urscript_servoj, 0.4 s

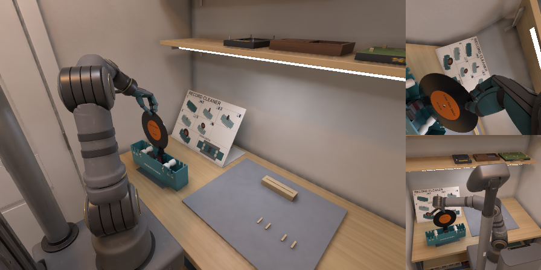R joints -68 9 -3 92 -45 72 59, 348 320 305, 12 -33 -94, 98 19 6, 0, tips 13 35 104, 19 45 105, 4 44 105. Torso joints 573. Base. Camera -15 -379 627, 59 64 -49, 74 -68 0
servoj([-1.1819, 0.1567, -0.0586, 1.6124, -0.7859, 1.2651, 1.0277])
rq_move(255)
set_thumb([0.013, 0.035, 0.104])
set_index([0.019, 0.045, 0.105])
set_middle([0.004, 0.044, 0.105])
set_torso([0.573])
set_base([0.000, 0.000, 0.0000])

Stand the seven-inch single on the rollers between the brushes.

servoj([-1.1787, 0.1502, -0.0576, 1.6616, -0.7947, 1.2159, 1.0503])
set_thumb([0.014, 0.048, 0.099])
set_index([0.018, 0.038, 0.102])
set_middle([0.004, 0.037, 0.101])
